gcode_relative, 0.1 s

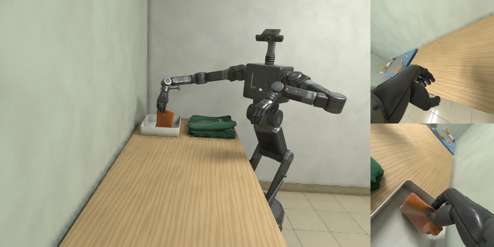R 510 -500 161, 5 -5 -100, 66 75 -1, 4, tips 15 42 123, 16 61 126, 4 60 126, -13 53 122, -27 54 109. L 398 246 252, 14 0 -99, -99 1 -14, 40, tips 14 -19 124, 21 -74 125, 4 -75 125, -13 -75 122, -28 -77 110. Base. Camera 1654 1150 678, -61 -74 -29, -78 62 5

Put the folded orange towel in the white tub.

T1 G91 G1 X-6.6 Y-6.9 Z-8.6 A-0.5 B0.4 C0.0 S0.0
T2 G91 G1 X0.0 Y0.0 Z0.0 A0.0 B0.0 C0.0 S40.3
